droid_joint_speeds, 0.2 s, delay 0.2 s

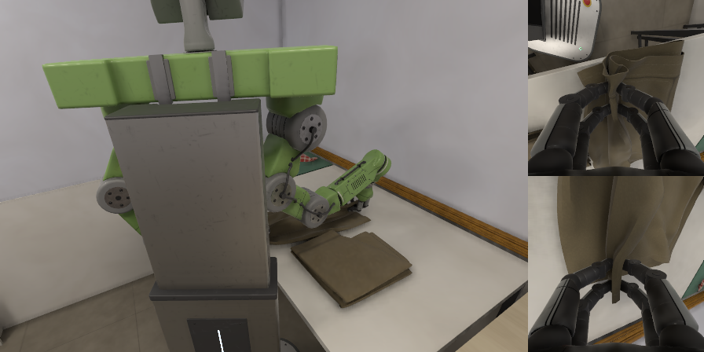R joints 55 -31 68 70 67 -123 -41, 379 -441 61, 39 15 -91, 74 54 41, 0, tips 19 -9 146, 18 7 147, -18 7 147, -18 -9 146. L joints -67 -30 41 104 119 133 31, 250 -76 45, 25 -7 -97, 93 30 22, 1, tips 19 3 147, 18 -14 147, -18 -9 147, -18 7 147. Torso joints 708. Base. Camera -581 -154 684, 89 6 -44, 4 -100 -6

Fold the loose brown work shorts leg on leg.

[-0.51, -0.01, 0.26, 0.04, -0.30, -0.07, 0.56, 1.00, 0.000, 0.000, 0.000, 0.000, 0.000, 0.000, 0.000, 0.000, 0.000, 0.000, 0.000, 0.000, 0.46, -0.06, 0.08, 0.15, 0.23, 0.03, -0.23, 1.00, 0.000, 0.000, 0.000, 0.000, 0.000, 0.000, 0.000, 0.000, 0.000, 0.000, 0.000, 0.000, 0.000, 0.000, 0.000, 0.00]
